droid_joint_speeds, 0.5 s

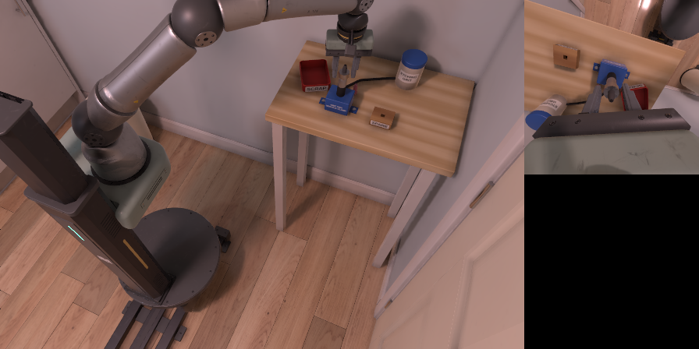R joints 63 44 23 64 -17 75 -61, 445 -494 133, 0 0 -100, -34 94 0, 38. Torso joints 456. Base. Camera -360 -642 890, 48 25 -84, 40 -92 -5

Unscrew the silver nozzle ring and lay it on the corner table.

[-0.21, -0.04, -0.40, 0.00, 0.29, -0.03, 1.92, 0.66, 0.000, 0.000, 0.000, 0.000]
